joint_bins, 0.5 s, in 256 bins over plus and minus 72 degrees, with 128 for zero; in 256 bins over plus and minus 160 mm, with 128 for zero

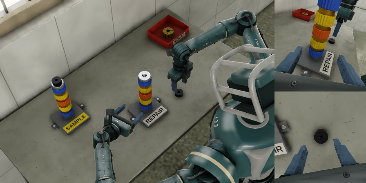R joints 102 44 -101 113 -82 85 -105, 412 -160 73, -1 0 -100, -12 -99 0, 57. L joints 90 61 -104 103 -11 40 -92, 466 107 124, 10 -96 -27, -99 -10 1, 76. Torso joints 242. Base. Camera -141 746 1375, 41 -46 -79, -78 -62 -4

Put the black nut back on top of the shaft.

126 128 124 128 125 125 128 133 128 130 128 128 128 130 128 175 128 128 128 128
